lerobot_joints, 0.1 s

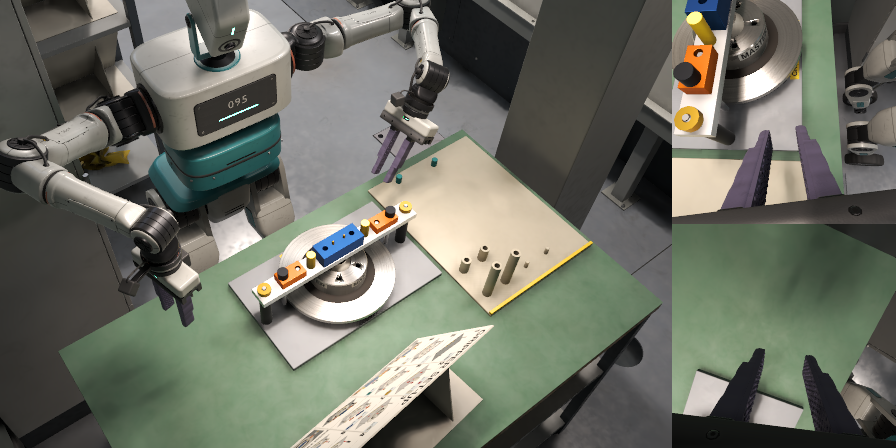R joints 134 49 -126 87 -63 91 103, 484 -331 214, 0 0 -100, -96 -28 0, 45. L joints 84 89 -76 123 -63 74 -47, 361 264 139, 11 -53 -84, -98 -20 0, 28. Torso joints 373. Base. Camera 1218 -507 1414, -49 37 -79, 56 83 3
{"right_j1.pos": 133.8, "right_j2.pos": 48.9, "right_j3.pos": -126.2, "right_j4.pos": 87.4, "right_j5.pos": -62.9, "right_j6.pos": 90.8, "right_j7.pos": 103.4, "right_grip.pos": 35, "left_j1.pos": 84.3, "left_j2.pos": 88.9, "left_j3.pos": -76.3, "left_j4.pos": 122.9, "left_j5.pos": -62.7, "left_j6.pos": 73.6, "left_j7.pos": -46.5, "left_grip.pos": 22, "t1.pos": 373.1, "forward.pos": 0.0, "left.pos": 0.0, "turn_left.pos": 0.0}

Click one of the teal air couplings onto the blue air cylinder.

{"right_j1.pos": 133.8, "right_j2.pos": 48.9, "right_j3.pos": -126.2, "right_j4.pos": 87.4, "right_j5.pos": -63.0, "right_j6.pos": 90.7, "right_j7.pos": 103.5, "right_grip.pos": 35, "left_j1.pos": 82.2, "left_j2.pos": 95.7, "left_j3.pos": -76.6, "left_j4.pos": 123.4, "left_j5.pos": -65.0, "left_j6.pos": 76.7, "left_j7.pos": -50.9, "left_grip.pos": 22, "t1.pos": 373.1, "forward.pos": 0.1, "left.pos": 0.0, "turn_left.pos": 0.0}
